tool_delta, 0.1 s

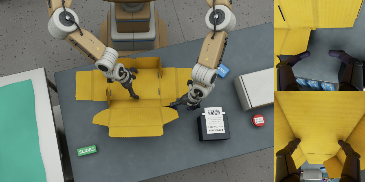R -2 1262 343, 38 92 1, -3 0 100, 109, tips 0 -63 146, 0 63 147. L 204 1256 223, -22 96 -19, 97 23 3, 47, tips 0 32 130, 0 -31 131. Base. Camera 1280, 0 97 24, 100 0 0

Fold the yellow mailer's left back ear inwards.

R504502509500501500485t500501500i500492502 L535502500497502500500t500500500i500500500 B500500500
